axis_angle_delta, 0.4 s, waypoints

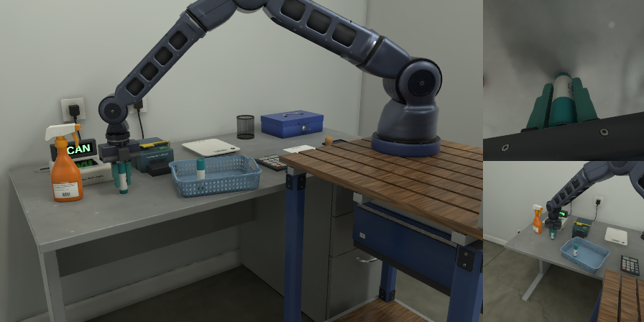R 560 680 37, 0 0 -100, 0 -100 0, 24. Camera -647 1028 464, 80 -52 -29, -54 -84 -1

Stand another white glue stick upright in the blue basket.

position: -0.2 -0.8 7.6; rotation: 0.09 -0.06 0.99 1.5; gripper: 0.0
